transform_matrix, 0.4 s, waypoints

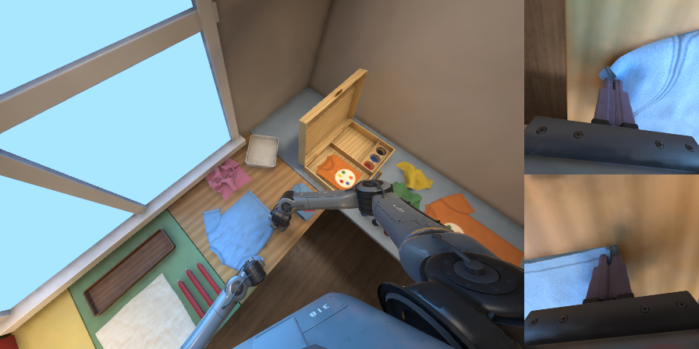R 295 -149 14, 0 0 -100, -94 -33 0, 5. L 155 33 14, 0 -1 -100, 94 33 -1, 2. Base. Head -25 67. Camera 213 -25 951, 36 -17 -92, -42 -91 0
right matrix: 0.335 -0.942 0.001 0.295 -0.942 -0.335 0.000 -0.149 0.000 0.000 -1.000 0.014; gripper: 0.005
left matrix: -0.334 0.943 -0.004 0.155 0.943 0.334 -0.005 0.033 -0.003 -0.006 -1.000 0.014; gripper: 0.002
base: 0.000 0.000 0.000
head: -0.429 1.162

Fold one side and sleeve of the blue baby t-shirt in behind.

right matrix: 0.334 -0.943 0.000 0.298 -0.943 -0.334 -0.002 -0.148 0.001 0.000 -1.000 0.012; gripper: 0.007
left matrix: -0.334 0.942 0.000 0.158 0.942 0.334 -0.001 0.036 -0.001 -0.001 -1.000 0.013
